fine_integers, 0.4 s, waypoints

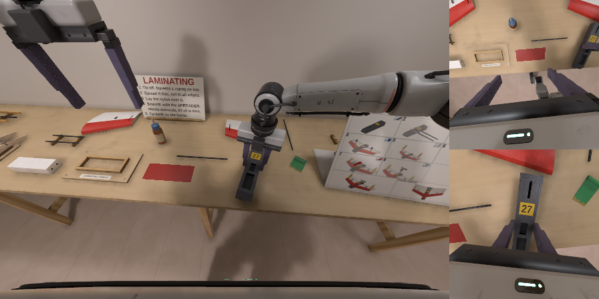R 468 -104 63, 0 0 -100, -35 -94 0, 51. L 455 267 322, 0 0 -100, -1 -100 0, 128. Base. Head 0 49. Camera 148 0 506, 66 0 -75, 0 -100 0
46776,-10429,6287,-30909,5569,39,5149,45518,26730,32234,31368,-108,16,12800,0,0,0,9,8491

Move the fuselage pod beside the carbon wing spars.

46749,-10404,4344,-30913,5554,32,6359,45520,26710,32258,31408,29,8,12800,-11,-2,0,-14,8481
